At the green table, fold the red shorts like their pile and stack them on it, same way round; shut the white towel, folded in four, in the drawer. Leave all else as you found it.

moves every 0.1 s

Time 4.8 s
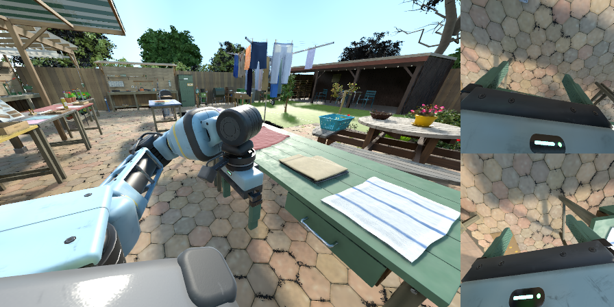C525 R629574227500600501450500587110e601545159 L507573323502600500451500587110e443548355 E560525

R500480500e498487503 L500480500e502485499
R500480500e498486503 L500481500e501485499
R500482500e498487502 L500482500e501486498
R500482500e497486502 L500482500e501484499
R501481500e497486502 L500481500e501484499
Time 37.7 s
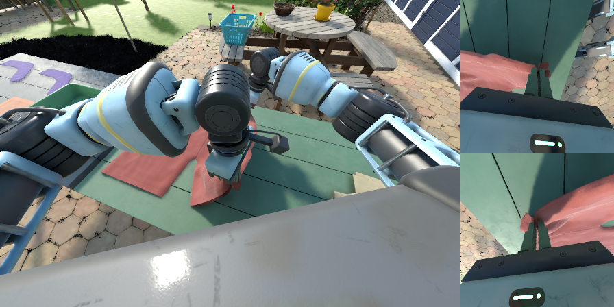C555 R517608377480598506466499406007e577558314 L504586292509600499455503411004e424549289 E488555

hold
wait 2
B501502500
B504507500
B507512500
B509516500
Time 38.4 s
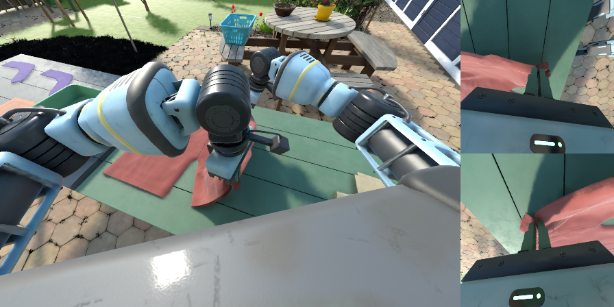C555 R517608377480598506466499406007e576558314 L504586292509600499455503411004e424549290 E488555

B511520500
B514523500
B516527499
R499500501 L499500501 B518530499
B519532500
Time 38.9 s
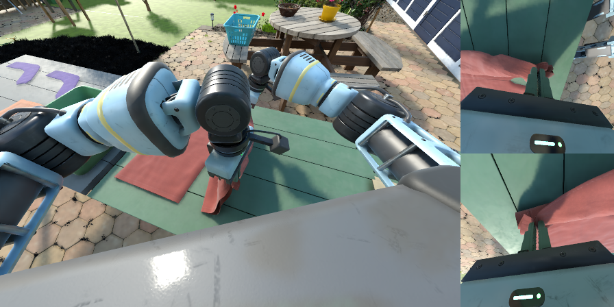C555 R517608377480598506466499406007e577558314 L504586292509600499455503411004e424549289 E488555

B520534500
B521536500
B521536500
B521536500
B521536499
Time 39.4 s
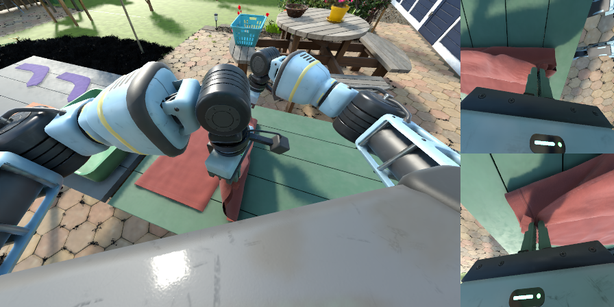C555 R517608377480598506466499406007e577558314 L504586292509600499455503411004e424549289 E488555

B521535499
B520534500
B518532500
B517529500
B515526500
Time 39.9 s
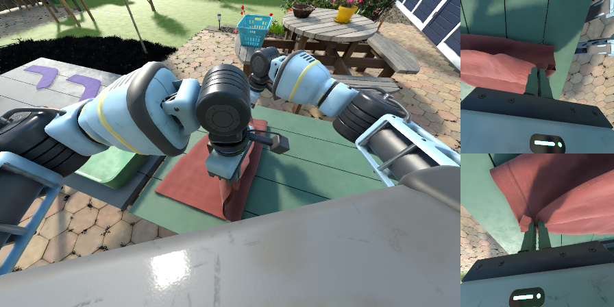C555 R517608377480598506466499406007e577558314 L504586292509600499455503411004e424549290 E488555

B513522500
B511518500
B508513500
B505509500
B503505500
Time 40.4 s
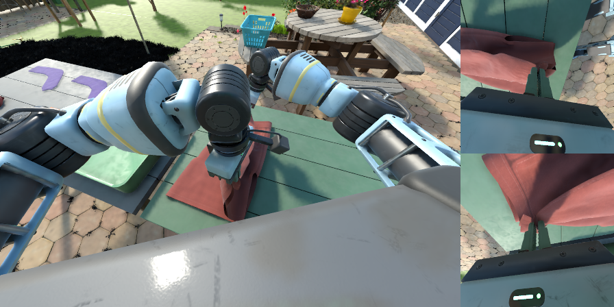C555 R517608377480598506466499406007e577558314 L504586292509600498455503411004e424549289 E488555

hold
hold
hold
hold
hold
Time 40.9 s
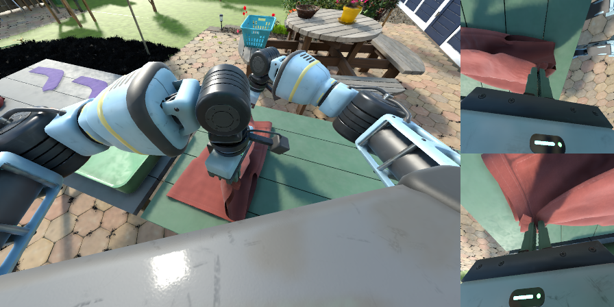C555 R517608377480598506466499406007e577558314 L504586292509600499455503411004e424549289 E488555

R500500500
R502500499 B501501500
R504500498 B502503500
R504500499 B503504500
hold
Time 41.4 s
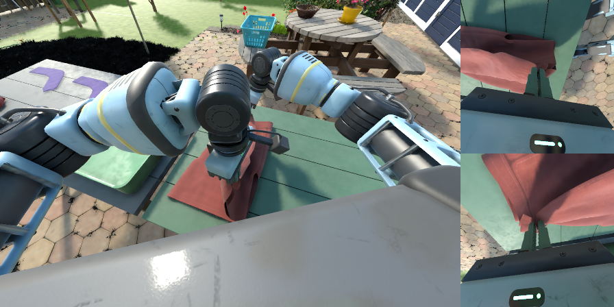C555 R518608377480598506466499406007e578558314 L504586292509600499455503411004e424549290 E488555

R501500500
R503500499 B500501500
R504500499 B501502500
R502500499 B502503500
R502500499 B502503500
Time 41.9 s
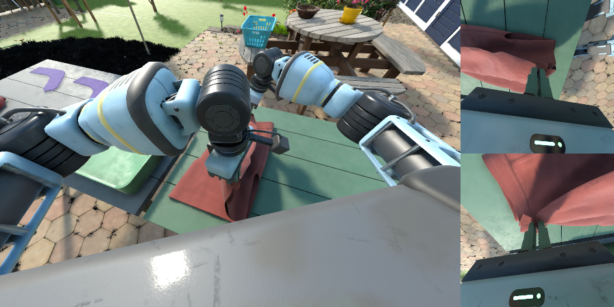C555 R520608376480598506466499406007e580559313 L504586292509600499455503411004e424549290 E488555

R504500498 B502504500
R506500497 B503505500
R506500497 B504505500
R506500498 B504506500
R507500498 B504506500
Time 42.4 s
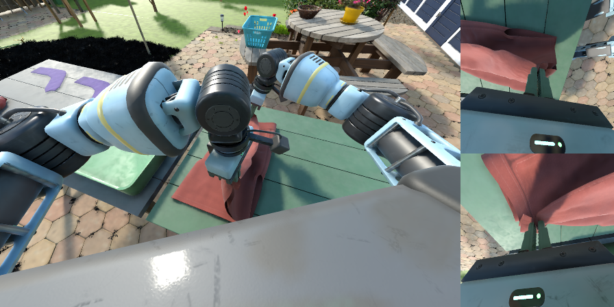C555 R523608375480598506466499406007e583559312 L504586292509600499455503411004e424549289 E488555

R508500497 B505507500
R508499497 B505508500
R508500497 B505508500
R508500496 B505508500
R510500496 B505508500
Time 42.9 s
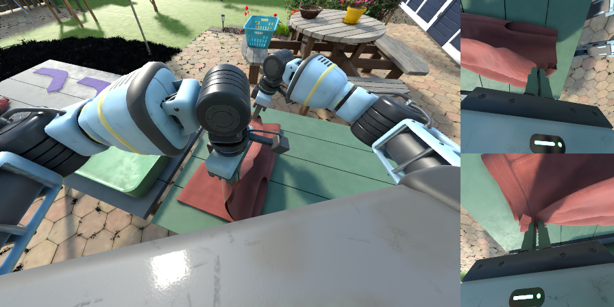C555 R527608373480598506466499406007e588560311 L504586292509600499455503411004e424549289 E488555

R510500496 B506508500
R510500496 B506509500
R509500497 B506509500
R509500497 B506509500
R510500496 B506509500
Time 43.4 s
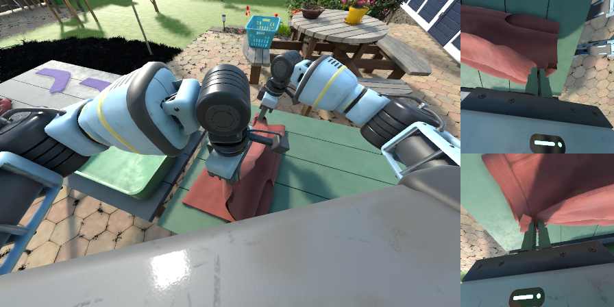C555 R533608371480598506466499406007e594560309 L504586292509600499455503411004e424549289 E488555

R510500496 B506508500
R510500496 B505508500
R509500497 B505508500
R509500497 B505508499
R507500497 B505508500
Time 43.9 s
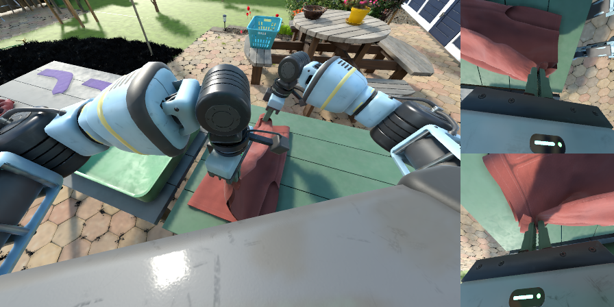C555 R538608369480598506466499406007e599560307 L504586292509600499455503411004e424549290 E488555

R508500497 B505507500
R508499497 B504506500
R507500497 B504506500
R506500497 B504506500
R505499498 B503505500
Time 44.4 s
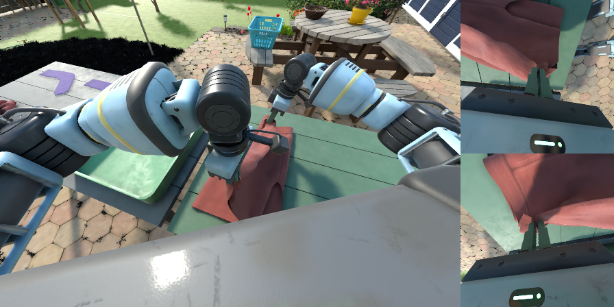C555 R542608367480598506466499406007e602560305 L504586292509600499455503411004e424549290 E488555

R504500499 B502504500
R504500498 B502503500
R503500498 B502502500
B501502500
R501500500
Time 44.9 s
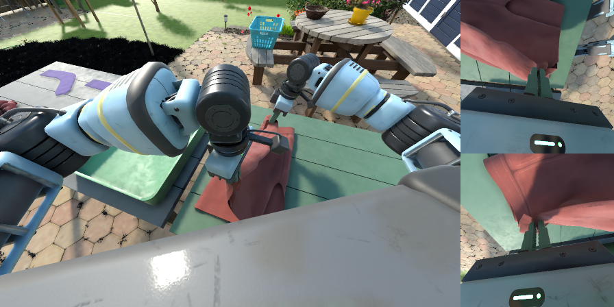C555 R543608367480598506466499406007e604560304 L504586292509600498455503411004e424549289 E488555

hold
hold
hold
hold
hold
hold
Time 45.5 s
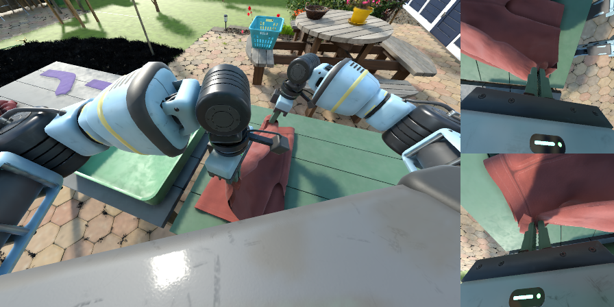C555 R544608367480598506466499406007e604560304 L504586292509600499455503411004e424549289 E488555

hold
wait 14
R499500500500500497500 L496502501500500499500
R498501501501500494500 L491504502499500497500
R497501502501501492500 L488505503498500496500
R497501502501501491500 L488505504498500496500
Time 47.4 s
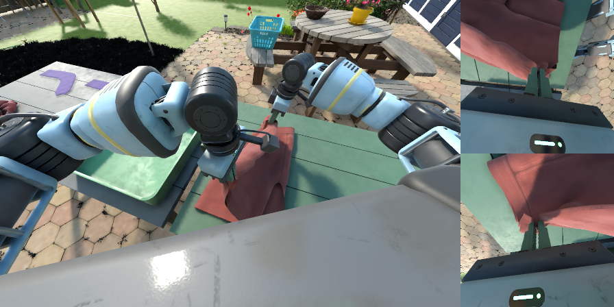C555 R543609367488599507466502406007e601560306 L501587293513599497455503411004e419551288 E488555

R498502501501500490500 L488506504498500495500
R498503501501500489500 L487508503499500495500
R498503502501501489500 L487510503498500495500
R497503502501501489500 L487510504498500495500
R497504502501501488500 L487511504498500495500
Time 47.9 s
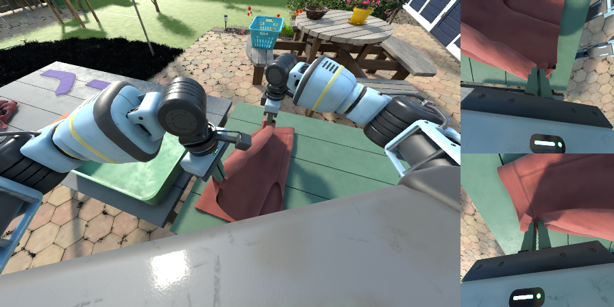C555 R541610368508599508466510406007e593558309 L494592296522597494456504410004e409558283 E488555

R497504503502501487500 L487513503498500494500
R496505503502501487500 L487514503498499494500
R496506502501502488500 L487516503498499495500
R496507503501503488500 L488518503498500495500
R496508503501503488500 L489520503498500494500
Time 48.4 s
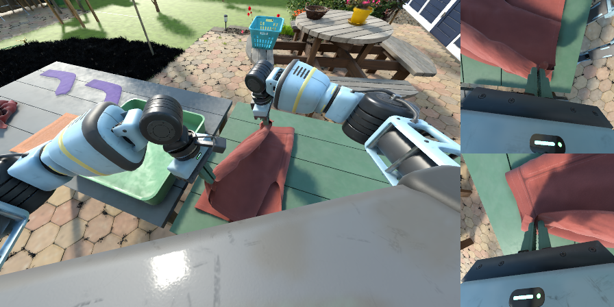C555 R539613369532594509466520408007e580558313 L487600298532594490457505410004e399566276 E488555

R495509502501502488500 L490521503498500494500
R496510502502502488500 L490521503498500494500
R497510503502503488500 L491521502498500495500
R497510503501503489500 L493521502498500495500
R497510502501502491500 L494520501498500496500
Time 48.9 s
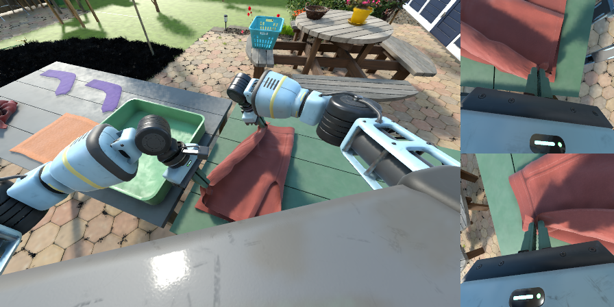C555 R537619370552585508467529410007e565560314 L482612299543589486457507410004e393574268 E488555

R498509501501501494500 L494519501499500497500
R498509501501501496500 L494518501499500498500e495505492
R498509502501500497500 L495518501
R498510502500500497500 L496517501500500499500
R499510501500501497500 L497516500500500499500
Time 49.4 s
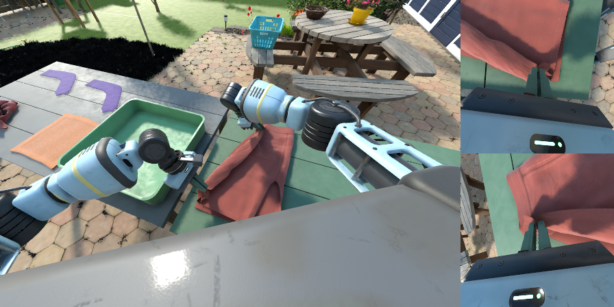C555 R535624371559580508468532411007e557563313 L480622300546587485457507410004e391578263 E488555

R499508501501501497500 L497515500499500499500
R500506502501500498500 L497512500
R500504501 L498507500
R500502501500500499500
R501501501 L500501499
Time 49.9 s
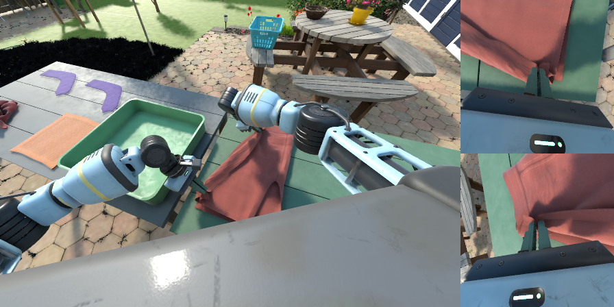C555 R535627371562578507468534411007e552565312 L478628300548587485457507410004e391581262 E488555

hold
R502500500 L501499499
R504497499 L504494499499500499500
R506494499499500500500 L508489498
R507492499498500500500 L510486497
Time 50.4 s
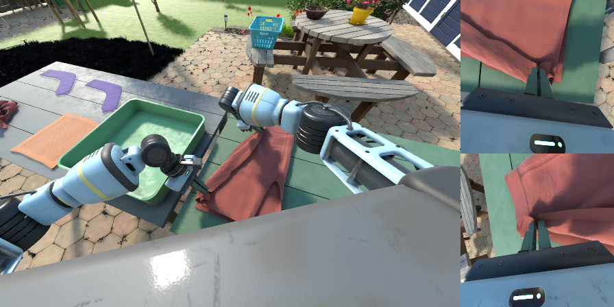C555 R536626371562578507468533411007e554564313 L480625300549586484457507410004e391580262 E488555

R507490498 L511484496500500499500
R508490497498500499500 L512484496499500498500
R509490497 L513483496499500498500
R509489497498501499500e511491504 L514482495499500498500
R510489497498501500500e511491504 L515482495499500498500
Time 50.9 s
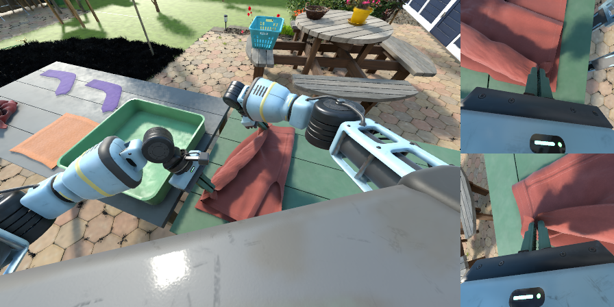C555 R541620369563578504468530410006e560561314 L487616297551584483458507410004e394579266 E488555

R510489496497500500500 L516482495499500498500
R510488496497500499500 L517480495499500498500
R511489496497501499500 L517481494499500498500
R512488496498501499500e512490502 L518480494499500497500
R513487496497501499500e512486503 L519480494499500497500
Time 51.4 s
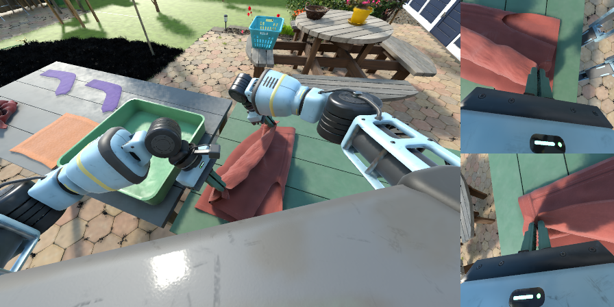C555 R546614367564577500467527409006e567557315 L497606294554582481458507410004e399577270 E488555

R513487495497501498500e510485503 L520480494499500496500e510494510
R514488495497501497500e509485502 L521480494499500496500
R514487495496501497500e507484502 L521479493499500495500
R515488494496501497500e508485501 L522481493498500495500
R514487494497501497500e509485501 L522481493498500496500
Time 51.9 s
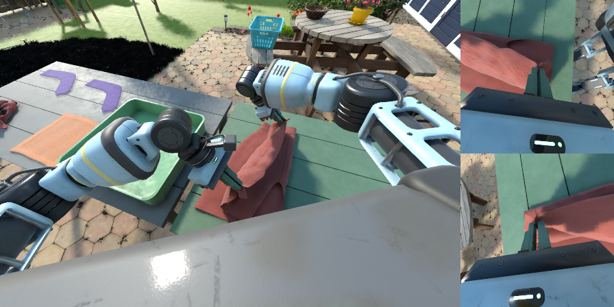C555 R554607364567574494467522408006e572549316 L508595290561577479459508409004e405575275 E488555

R514487495497501497500e507484501 L522480493499500496500
R515489495496501497500e507485500 L522481492499500495500
R515488495496501498500e508484499 L522481493499500495500
R514490494496501498500e507485499 L522482493498500496500
R514489495497501497500e505485499 L522482493498500496500
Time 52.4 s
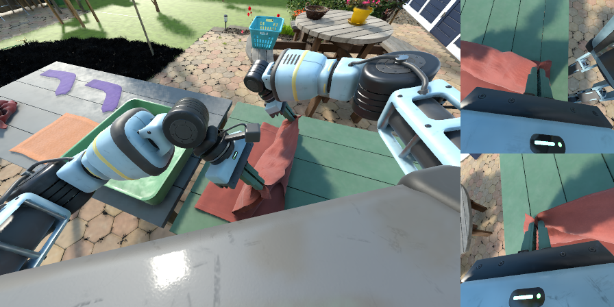C555 R562600361570570488467518407006e576540316 L521584286567571477459509409004e414573280 E488555

R513490495498501496500e505485498 L521483493498499495500
R513490495499500496500e504484499 L520483494499499495500
R513491495499501496500 L520484493499500495500
R512491496499501496500 L520484493499500496500
R511493496498501496500 L520486494499500496500
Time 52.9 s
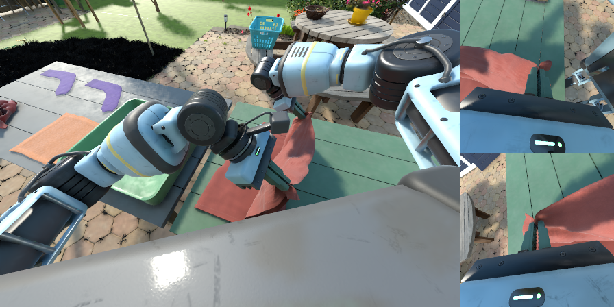C555 R569595359575564485467518407006e579534315 L532575282572565476461510409004e423572283 E488555

R511493496498501497500 L518487495499500496500
R510493496499501497500e504491498 L517487495498500496500
R509493496499500497500e502488498 L516488494498500497500
R508494496499500497500e502491498 L515489494499500497500
R508495497499501498500e503496499 L514490496500500497500
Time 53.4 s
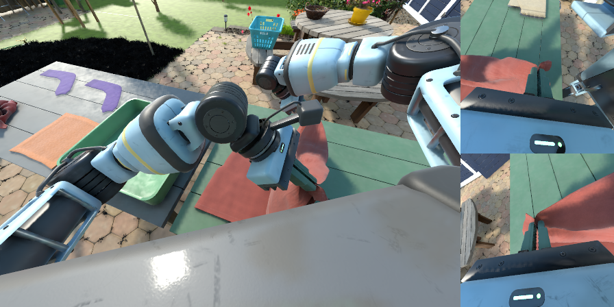C555 R574592356579559483467517407006e581530314 L541568279576559474461510408004e431571285 E488555

R508496498499501498500e504496498 L512491497499500497500
R505498498e503498499 L507495498
L502498499
hold
hold
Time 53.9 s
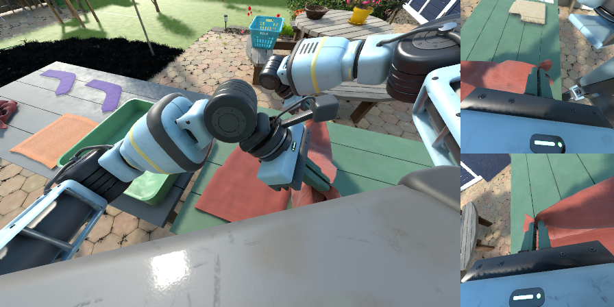C555 R577590355580558482466517407006e583529314 L545566278578557473461510408004e434570286 E488555

hold
hold
hold
hold
hold
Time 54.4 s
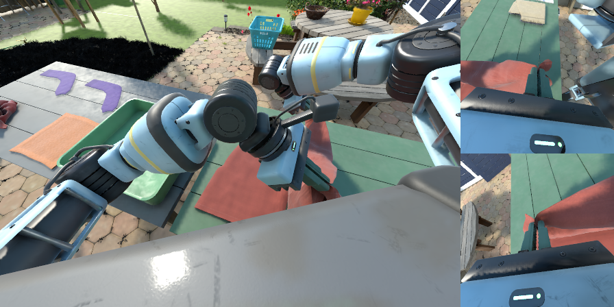C555 R577590355580558482466517407006e582529314 L545566278578557473461510408004e434571286 E488555

hold
hold
hold
hold
hold
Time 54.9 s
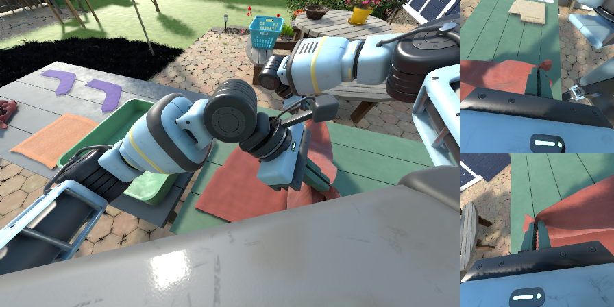C555 R577590355580558482466517407006e582529314 L545566278578557473461510408004e434571286 E488555

hold
hold
hold
hold
hold
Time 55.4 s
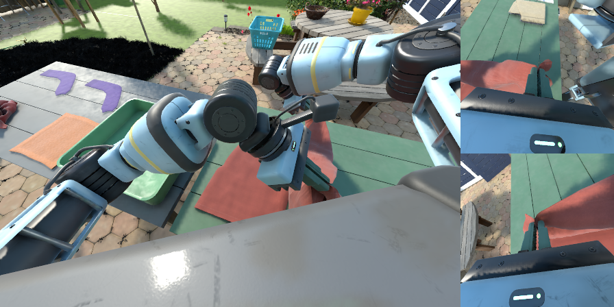C555 R577590355580558482466517407006e582529314 L545566278578557473461510408004e434571286 E488555

R498501501 L496504501
R495503502 L492508502
R493505502 L490510503
R493505503 L489510503
R493505503 L489512504
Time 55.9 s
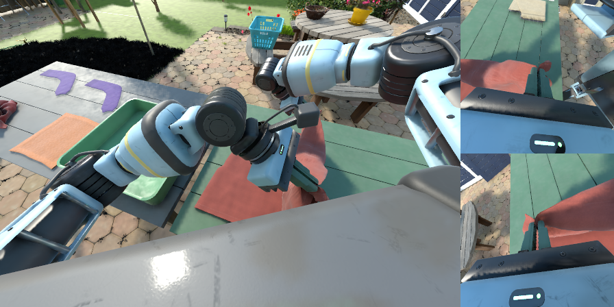C555 R574592356580558482466517407006e580530315 L541570279578557473461510408004e429574284 E488555

R493506503 L488513504
R492507503 L487513504
R492507503 L486514504501500500500
R491507503 L486515505
R491507503 L486516505
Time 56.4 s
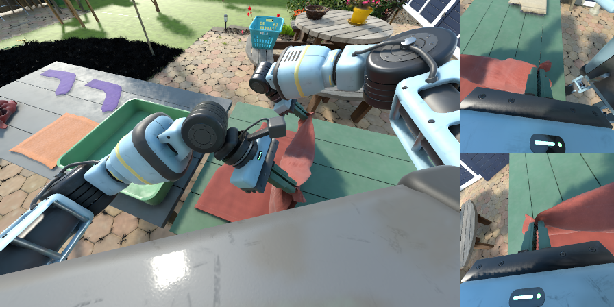C555 R570596358579558482466517407006e575534316 L534577282578557474461511408004e422578280 E488555

R491508503500499499500 L485516505
R491509504 L485517505
R490509504 L485517505
R490509504 L484517505
R490509504 L484517505
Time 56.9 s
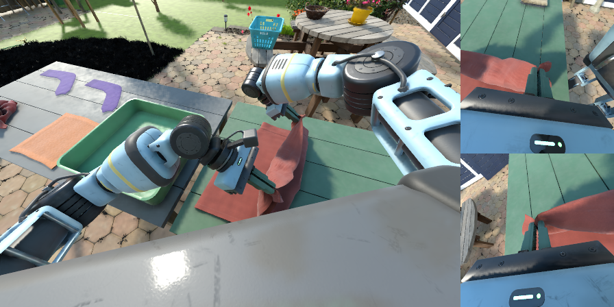C555 R564601360580557482467517407006e567539317 L525587285578557474461511408004e414583275 E488555

R491510504 L485517504
R491510504 L485517505
R491510503 L485517505
R491510503 L485517505
R491510504 L486516504
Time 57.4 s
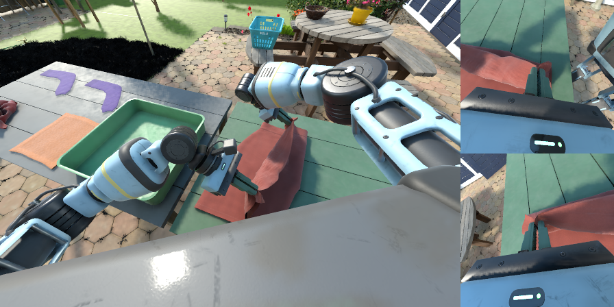C555 R559606362580557482467517407006e560545317 L517596287578557474461511408004e407587269 E488555

R491510504 L487515504
R491510503 L487515504
R492509503 L488515504
R493508503 L489514504
R493509503 L490513503
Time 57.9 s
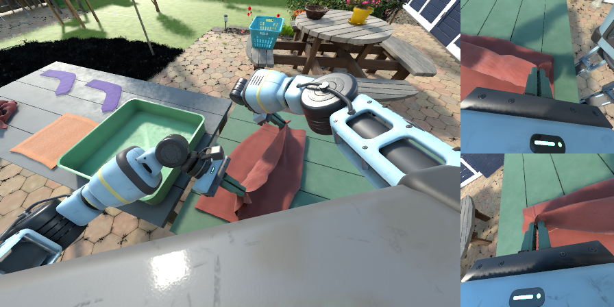C555 R555612364580557482467517407006e552551315 L510605290578557474461511408004e403590264 E488555

R494508503 L490512503
R494507502 L491511503
R495506502 L492509502
R497504501 L495506501
hold
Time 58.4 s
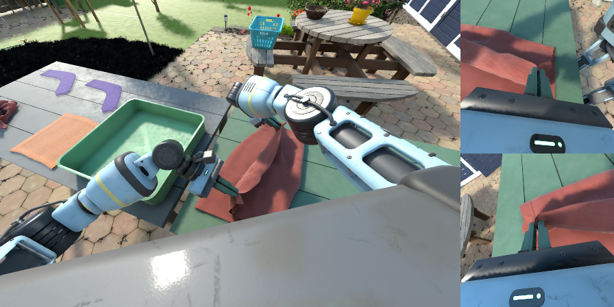C555 R552615365580557482467517407006e545556313 L505610291578557474461511408004e401591261 E488555

hold
hold
hold
hold
R496503502503500500500 L497503501
R492505503506499500500 L493507502500500501500
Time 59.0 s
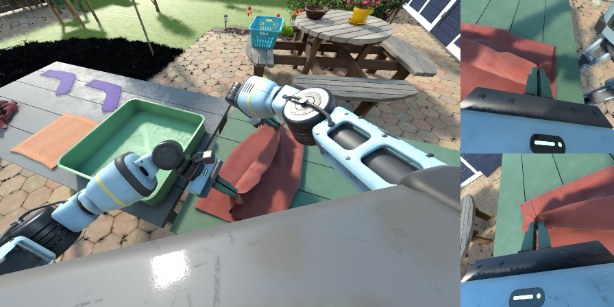C555 R551616365580558484467520408006e545557313 L504611291578557474461511408004e400592260 E488555

R489506504507499501500 L490510503
R488506505508499501500 L490510504
R488508504509499501500 L490511504e494498497
R489508505509499501500 L490511503501500501500e494498497
R490506505508499501500 L491510503
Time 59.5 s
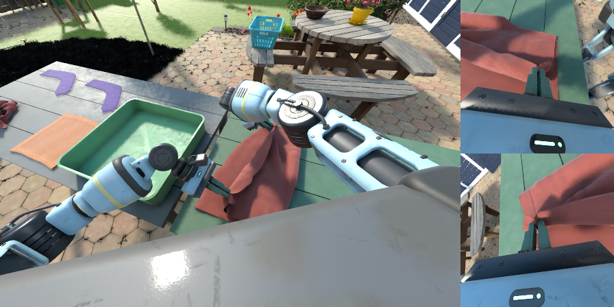C555 R545620368579561494468534411006e542558312 L499617293577559474461511409004e398591258 E488555

R491505503506499501500 L493508502500500501500
R495502502 L495504501
R498501501501500500500
hold
hold
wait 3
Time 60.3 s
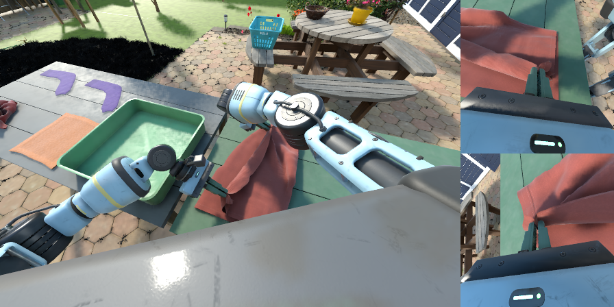C555 R543621368579561497468537413006e540558311 L497618294576559474461510408004e397592257 E488555

R500500500500500500510 L500500500500500500513
hold
hold
hold
hold
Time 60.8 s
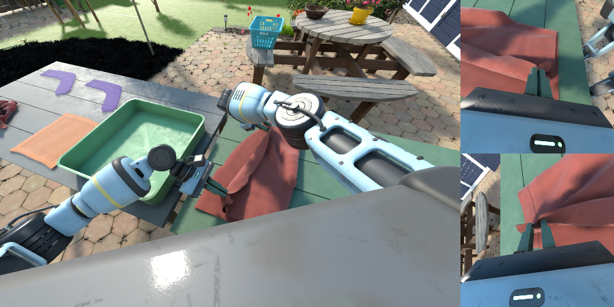C555 R543621368579561497468537413016e540558311 L497618294576559474461510408004e397592257 E488555

hold
hold
hold
R500500500500500500517 L500500500500500500516
hold
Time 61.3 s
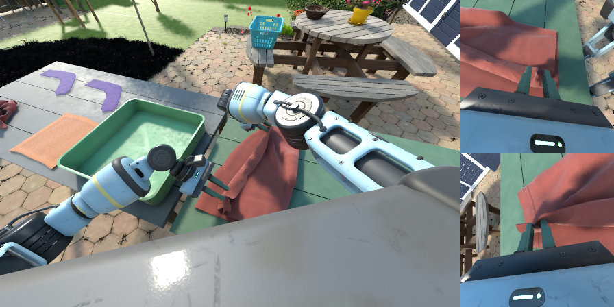C555 R543621368579561497468537413017e540558311 L497618294576559474461510408030e397592257 E488555

hold
hold
hold
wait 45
R500500500500500500513 L500500500500500500514
hold
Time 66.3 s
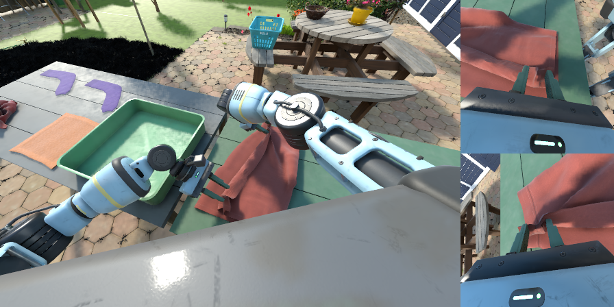C555 R543621368579561497468537413043e540558311 L497618294576559474461510408040e397592257 E488555

hold
hold
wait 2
R494494500501498503500 L493494503501500502500
R488489501502497507500e514475509 L486488505501500504500
R487485501503497509500e517470508 L483484506502500505500
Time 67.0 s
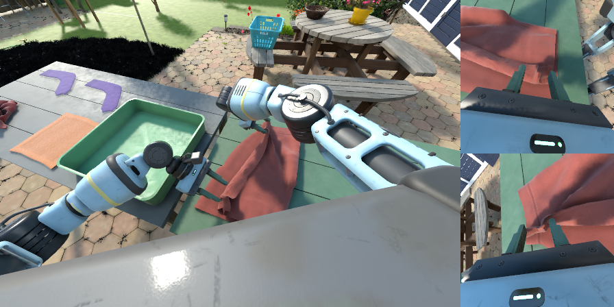C555 R540618369576565500469537413046e544553313 L494616295575562475461510409047e395589258 E488555

R488485499503496510500 L484483505502500506500
R490482498502496512500 L487481506503500507500
R494482497501496514500 L492480504503500508500
R497480498500496515500 L494479504503500509500
R497480498500496516503 L494478503503500510503
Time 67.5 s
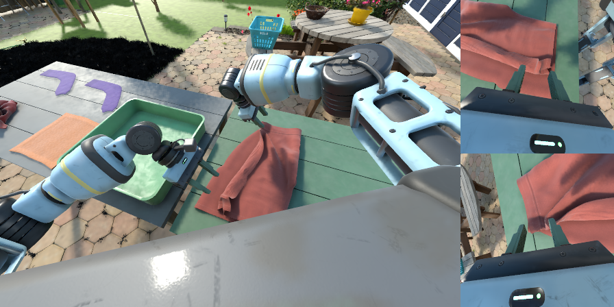C555 R536608368558581509467533412046e560538317 L488605298565573479460510409047e392580263 E488555

R497480497500496516500 L494478503503500510500
R498480496499496515500 L495478503503500510500
R500480497499496515500 L496478503503500509500
R501481497500496515500 L496479503503500509500
R502482497500497514500 L497480503503501509500
